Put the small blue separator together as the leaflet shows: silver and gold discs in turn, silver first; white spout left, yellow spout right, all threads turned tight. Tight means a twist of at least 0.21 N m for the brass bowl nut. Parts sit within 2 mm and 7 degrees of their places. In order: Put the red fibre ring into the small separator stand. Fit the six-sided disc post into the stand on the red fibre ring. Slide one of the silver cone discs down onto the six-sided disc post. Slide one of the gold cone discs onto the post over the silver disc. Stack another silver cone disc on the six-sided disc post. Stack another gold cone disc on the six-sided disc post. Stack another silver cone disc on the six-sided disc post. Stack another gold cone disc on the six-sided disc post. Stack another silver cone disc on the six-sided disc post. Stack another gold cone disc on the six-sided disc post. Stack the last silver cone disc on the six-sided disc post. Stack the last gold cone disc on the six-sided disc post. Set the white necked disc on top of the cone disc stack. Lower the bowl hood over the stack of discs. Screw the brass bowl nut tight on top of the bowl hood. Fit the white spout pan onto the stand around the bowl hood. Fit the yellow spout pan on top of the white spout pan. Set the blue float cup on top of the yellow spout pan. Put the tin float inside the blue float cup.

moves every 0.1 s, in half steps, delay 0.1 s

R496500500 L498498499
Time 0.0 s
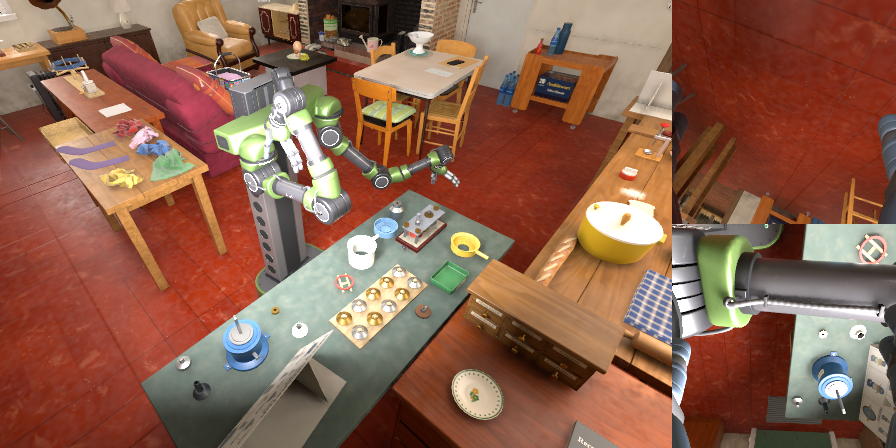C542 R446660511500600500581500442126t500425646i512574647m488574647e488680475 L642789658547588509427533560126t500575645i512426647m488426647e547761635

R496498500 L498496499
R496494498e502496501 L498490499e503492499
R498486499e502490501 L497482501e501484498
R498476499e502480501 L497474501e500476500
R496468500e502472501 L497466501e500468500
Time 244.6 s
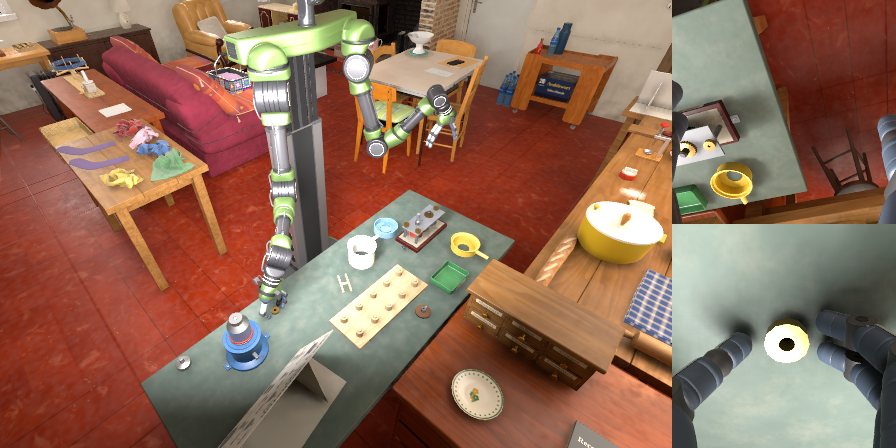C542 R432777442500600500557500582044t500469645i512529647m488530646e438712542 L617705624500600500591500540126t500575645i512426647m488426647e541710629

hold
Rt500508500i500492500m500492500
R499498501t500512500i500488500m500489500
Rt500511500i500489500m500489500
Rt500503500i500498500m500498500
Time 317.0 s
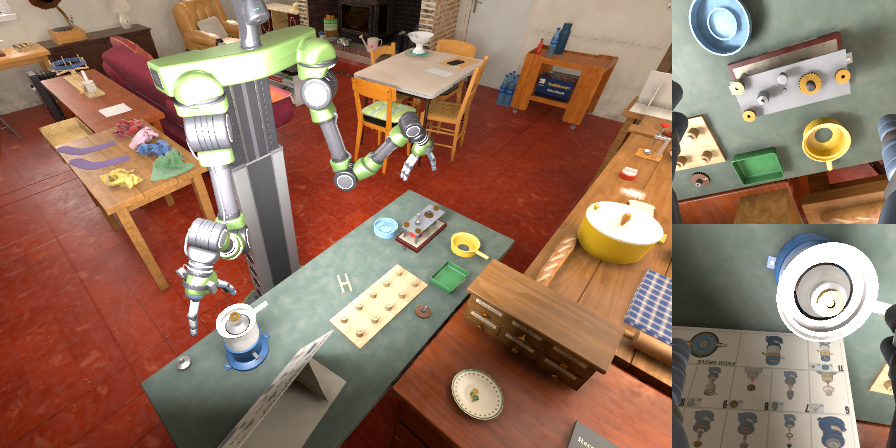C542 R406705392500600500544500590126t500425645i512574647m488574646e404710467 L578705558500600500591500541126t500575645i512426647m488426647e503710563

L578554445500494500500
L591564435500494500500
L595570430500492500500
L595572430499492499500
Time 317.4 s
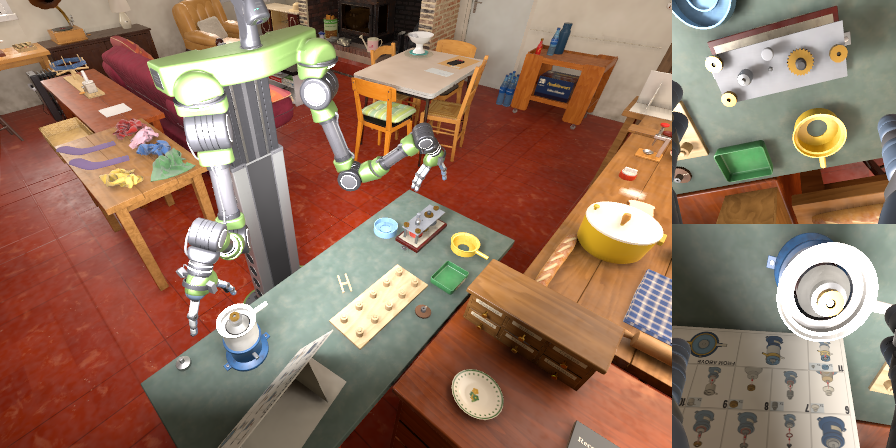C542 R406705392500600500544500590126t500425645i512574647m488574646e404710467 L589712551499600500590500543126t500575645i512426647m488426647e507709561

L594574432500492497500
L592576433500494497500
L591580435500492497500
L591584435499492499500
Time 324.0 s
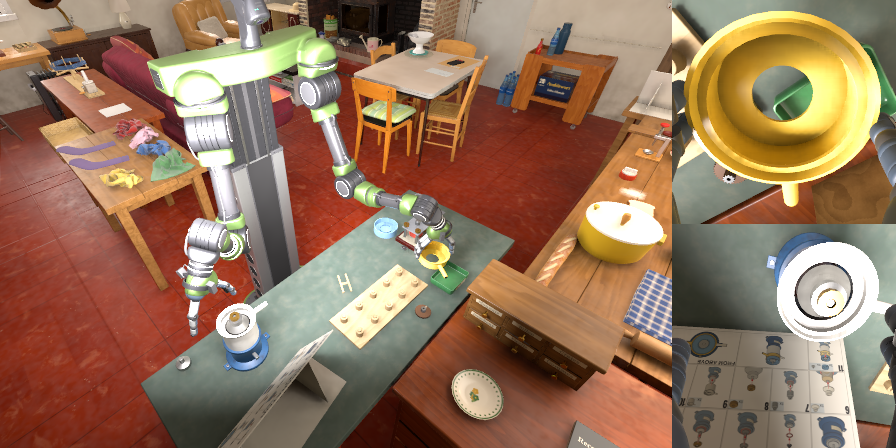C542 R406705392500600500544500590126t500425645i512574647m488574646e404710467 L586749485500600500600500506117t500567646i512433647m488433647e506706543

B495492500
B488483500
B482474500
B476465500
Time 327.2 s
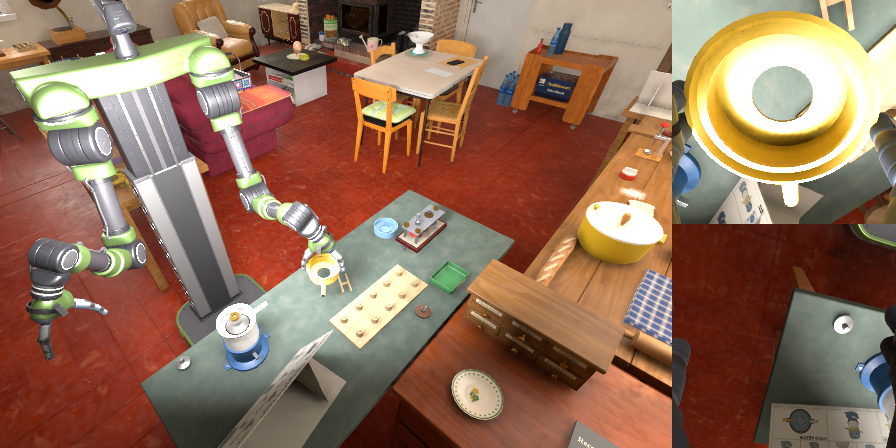C542 R318705377500600500544500590126t500425645i512574647m488574646e315710452 L478733454500600500598500482117t500567646i512433647m488433647e412706523

L406446425499530501500
L404450426500532500500
L404450424500532500500
L403452425500532500500
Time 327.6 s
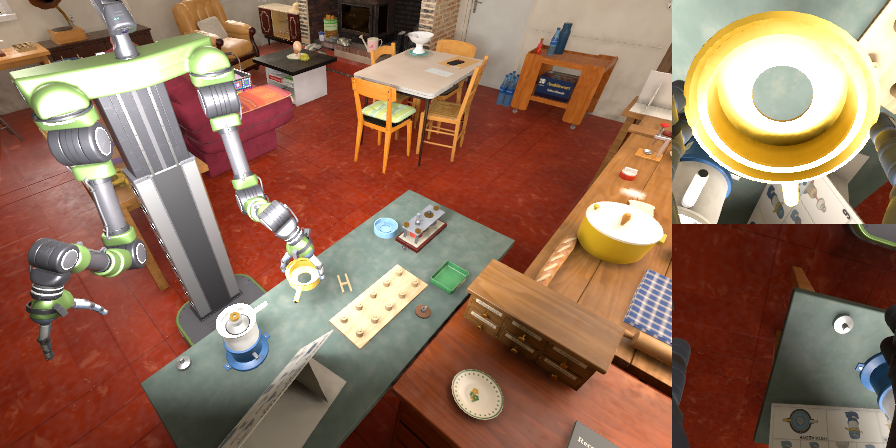C542 R318705377500600500544500590126t500425645i512574647m488574646e315710452 L462724441500600500594500465117t500567646i512433647m488433647e409705517

R500498503 L401454424499530501500
L401458424499530501500
L401460424499530501500
L400464422499530501500
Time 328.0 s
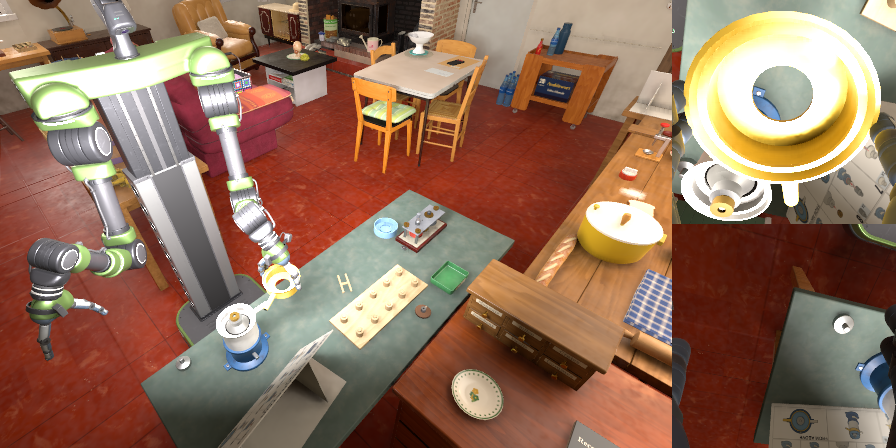C542 R318705376500600500544500590126t500425645i512574647m488574646e316710452 L445717428500600500586500448117t500567646i512433647m488433647e405702509

L400466422499532501500
L398474421499532501500
L400484422500532500500
L404508426500530500500
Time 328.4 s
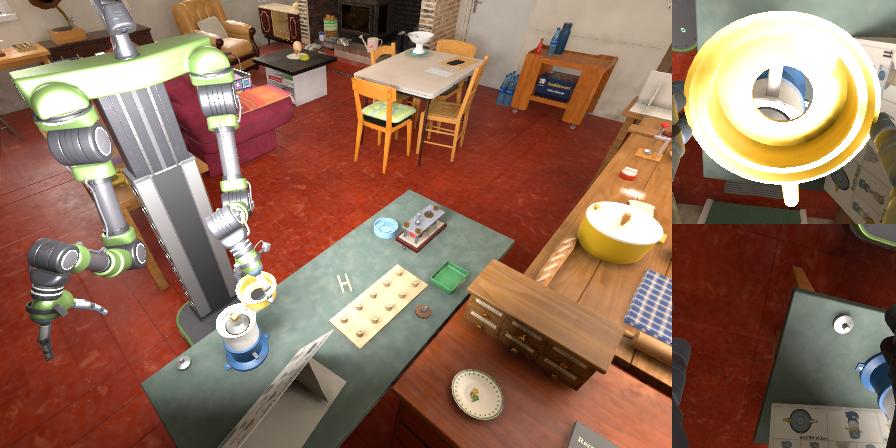C542 R318705376500600500544500590126t500425645i512574647m488574646e316710452 L431712416500600500576500435117t500567646i512433647m488433647e401697501

L417532436499528501500
L443554458499524501500
L471558481497520500500
L491544497
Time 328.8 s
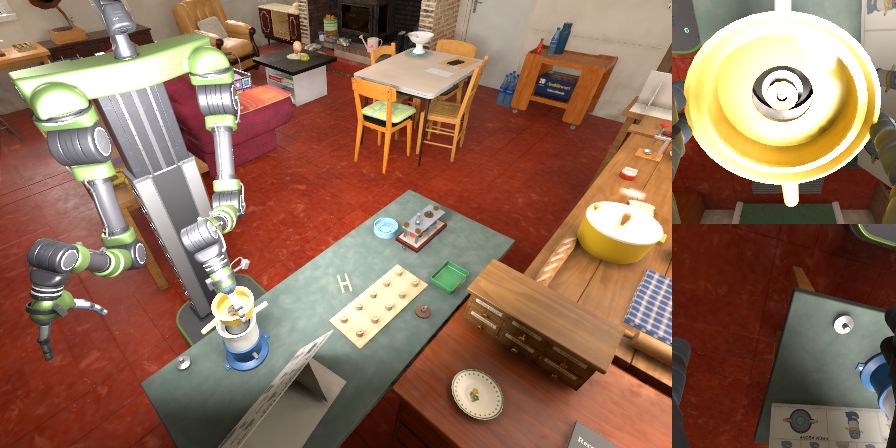C542 R318705376500600500544500590126t500425645i512574647m488574646e316710452 L415714404500600501564500423117t500567646i512433647m488433647e396694495

L500522503497506500500
L500504503499502501500
L500500503
hold
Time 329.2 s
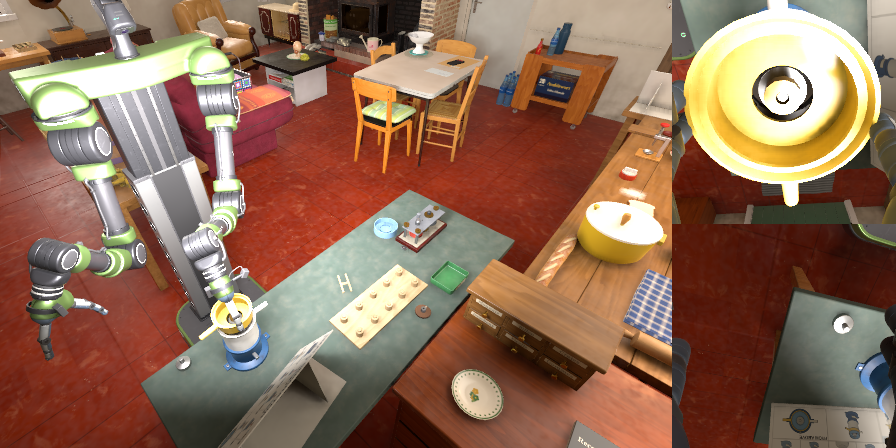C542 R319705377500600500544500590126t500425645i512574647m488574646e316710452 L413721402500600500558500419117t500567646i512433647m488433647e395695497

hold
hold
hold
L503498506
hold
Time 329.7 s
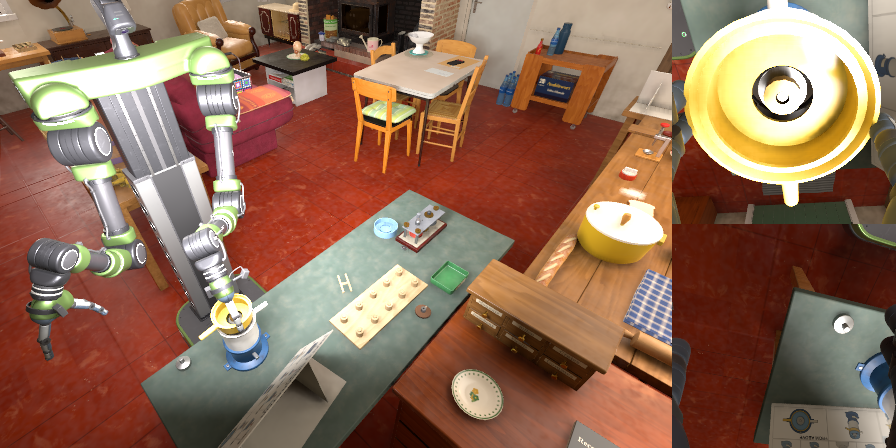C542 R318705376500600500544500590126t500425645i512574647m488574646e316710452 L413721402500600500558500419117t500567646i512433647m488433647e395695497

hold
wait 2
L500500503
L499504504499500501500
L499508504
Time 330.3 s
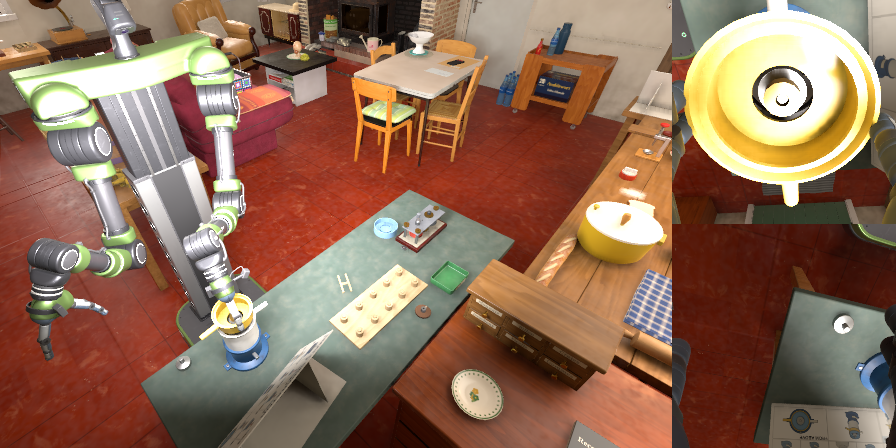C542 R318705376500600500544500590126t500425645i512574647m488574646e316710452 L413721402500600500558500419117t500567646i512433647m488433647e396695497

L499510504
L500510503
L500510503
L500510503
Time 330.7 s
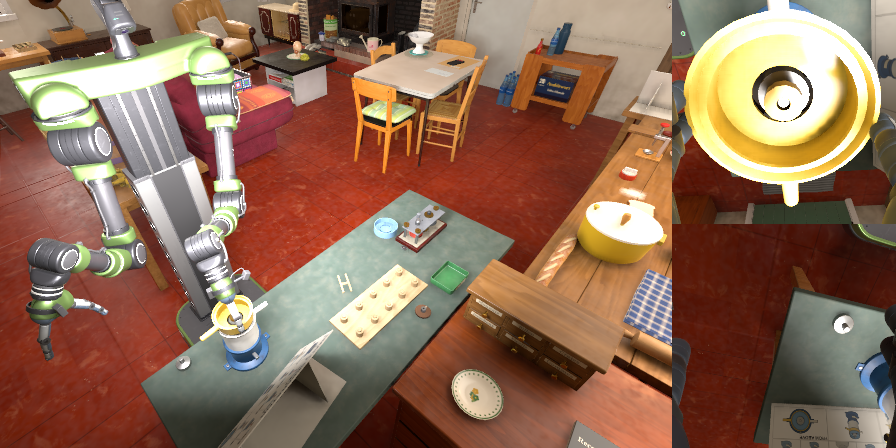C542 R318705376500600500544500590126t500425645i512574647m488574646e316710452 L413723402499600499558500419117t500567646i512433647m488433647e396696498

L500510503
L500508503
hold
hold
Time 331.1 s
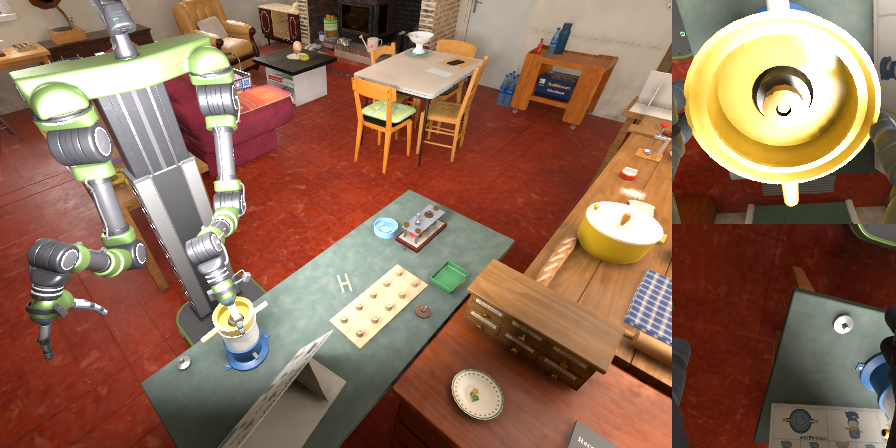C542 R318705376500600500544500590126t500425645i512574647m488574646e316710452 L413726402499600500558500419117t500567646i512433647m488433647e395696499

L500498503
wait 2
L500500503
L500500503497500500500
hold
L500500503t500492502i500505501m500506501
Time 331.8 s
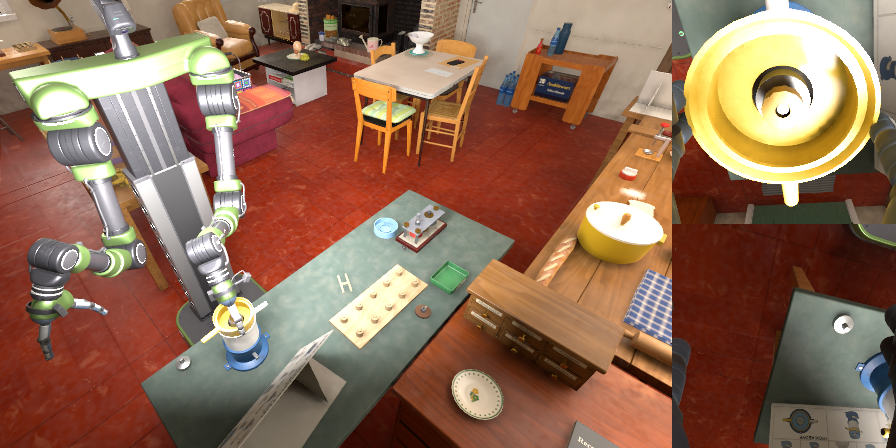C542 R318705376500600500544500590126t500425645i512574647m488574646e316710452 L413726402499600499558500419117t500567646i512433647m488433647e395696499

Lt500497501i500502501m500502501
Lt500501500i500499500m500499500
Lt500502500i500498500m500498500
Lt500503500i500497500m500497500
Lt500504500
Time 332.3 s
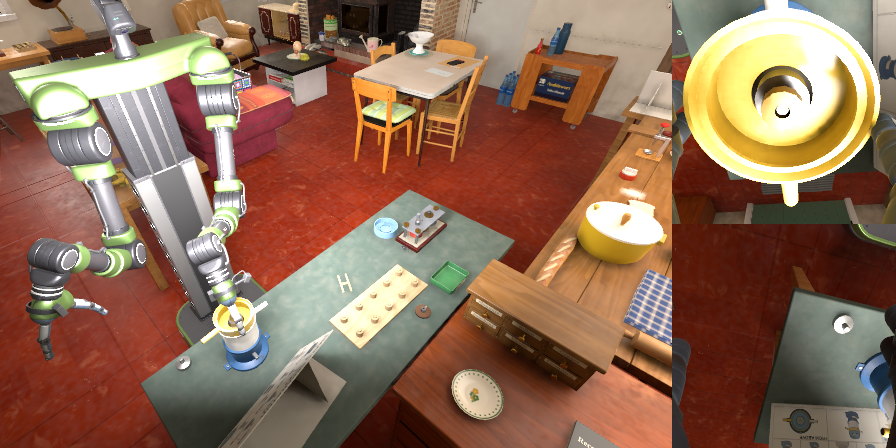C542 R318705376500600500544500590126t500425645i512574647m488574646e316710452 L413726402499600498558499419123t500570646i512429647m488430647e395697500

hold
Lt500503500i500499500m500498500
Lt500502500i500499500
Lt500502500i500499500
Li500499500m500499500
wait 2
L510470513500496500500
L522446527500492500500t500497500i500503500m500503500
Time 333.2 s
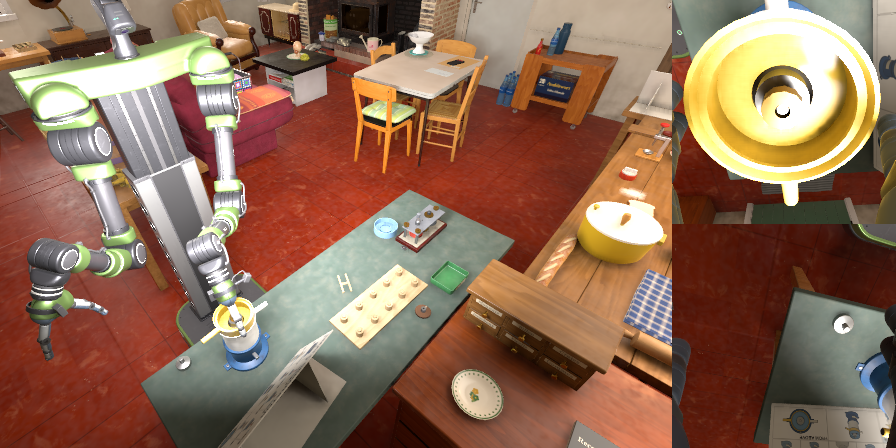C542 R318705376500600500544500590126t500425645i512574647m488574646e316710452 L413726402499600498558499419126t500575646i512426647m488426647e395697499

L547436554500486500500t500496501i500503501m500503501
L569450581500480500500t500498500i500502500m500502500
L586470601501476501500t500498501i500502501m500502501
L592484606501476501500t500500499i500500499m500501499
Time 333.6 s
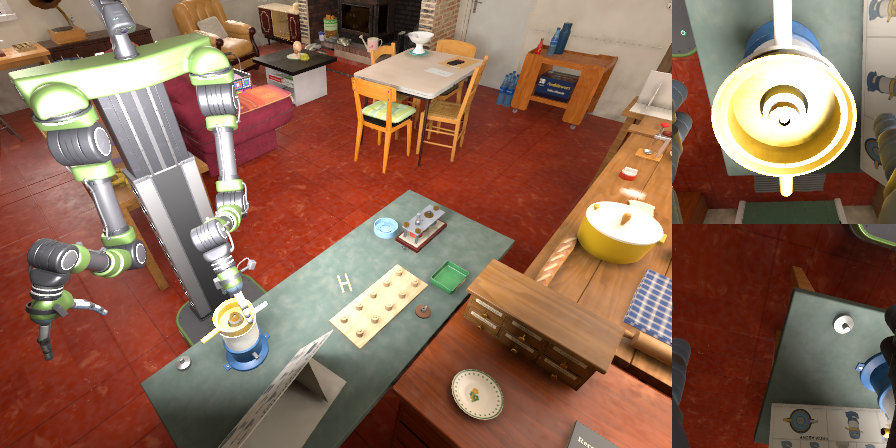C542 R318705376500600500544500590126t500425645i512574647m488574646e316710452 L418719407499600498562499422126t500572646i512428647m488428647e398698502

L594494608501476501500t500498501i500502501m500502501
L594500608501476499500t500493502i500505502m500505502
L595504609501474499500t500501499i500499499m500499499
L595508609501474499500m500498499
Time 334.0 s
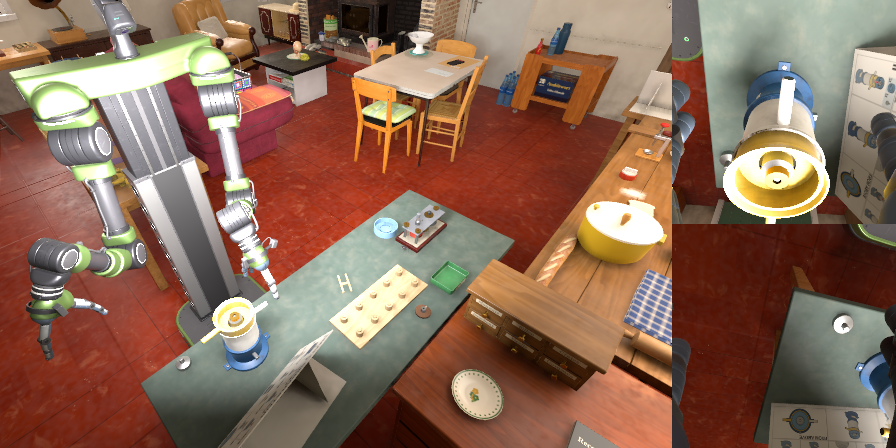C542 R318705377500600500544500590126t500425645i512574647m488574646e316710452 L435716426499600498574500433121t500569647i512431648m488431648e402703512

L594510610501474499500
L594512610501476499500
L594514608501476499500
L594516608500476500500
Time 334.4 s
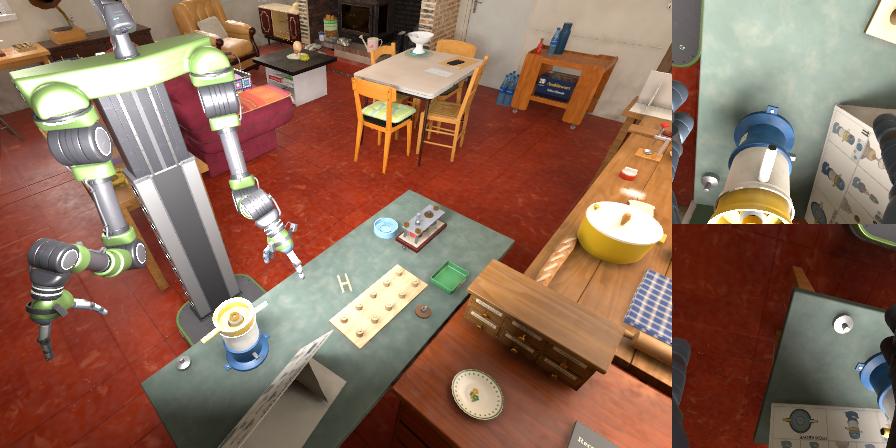C542 R318705377500600500544500590126t500425645i512574647m488574646e316710452 L451718444500600498583499444125t500572646i512429646m488429647e405707522

L594518608500474500500
L594518608501474499500
L594520608501474499500
L592520606501476499500
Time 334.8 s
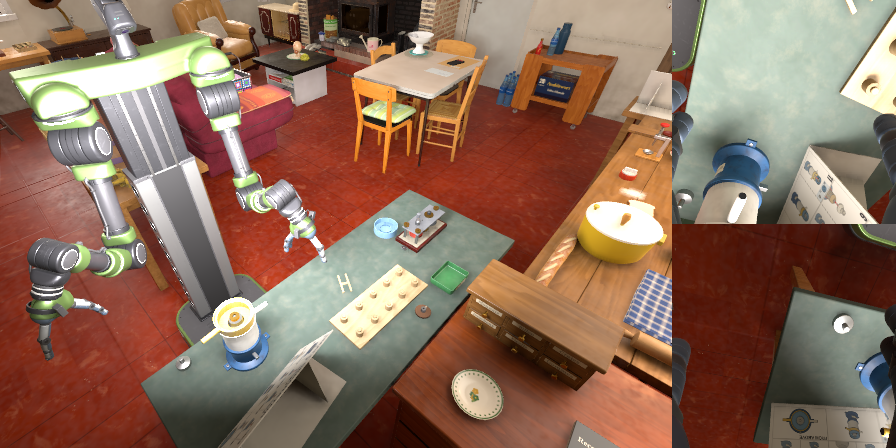C542 R318705377500600500544500590126t500425645i512574647m488574646e316710452 L467721462499600498590500457126t500572646i512429646m488429647e407709530

L591524608501476499500
L591524608501476499500
L592526606501474499500
L594526608501474499500
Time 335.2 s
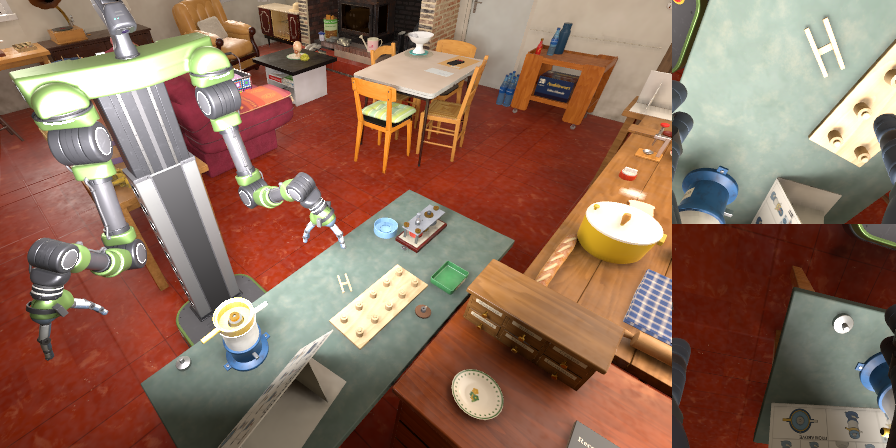C542 R318705377500600500544500590126t500425645i512574647m488574646e316710452 L483725480500600499595500470126t500572646i512429646m488429647e409710536

L592528606500474500500
L592528606500476500500
L591528605501476499500
L591530605501476499500
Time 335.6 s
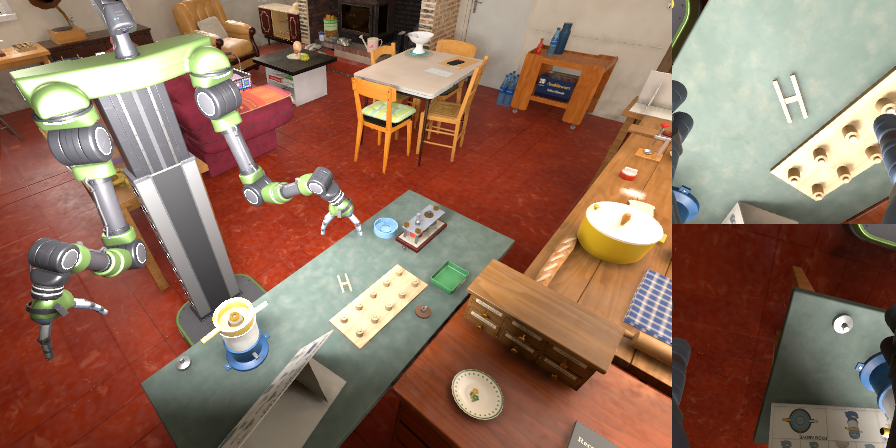C542 R319705377500600500544500590126t500425645i512574647m488574646e316710452 L496729495500600499599500483126t500572646i512429646m488429647e413710540

L591532605501474499500
L591534605501474499500
L591536605501474499500
L589538603501474499500
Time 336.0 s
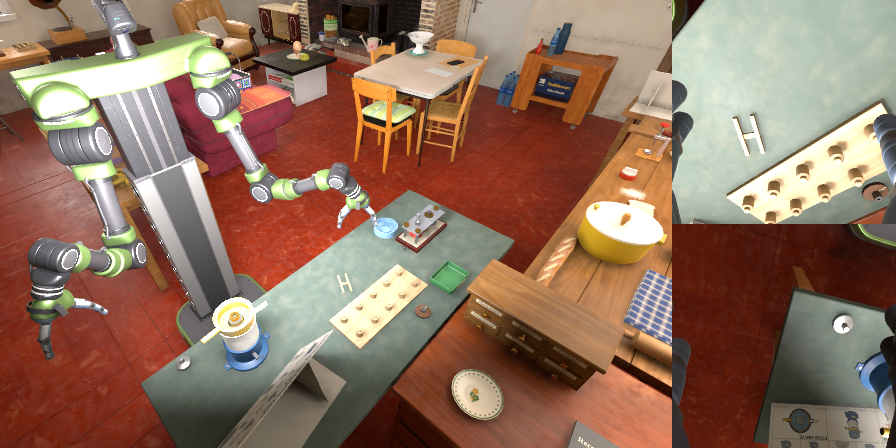C542 R319705377500600500544500590126t500425645i512574647m488574646e316710452 L514735515500600499600500499126t500572646i512429646m488429647e420708543

L588540602501476499500
L588542602501476499500
L586546601501476499500
L585552599500474497500
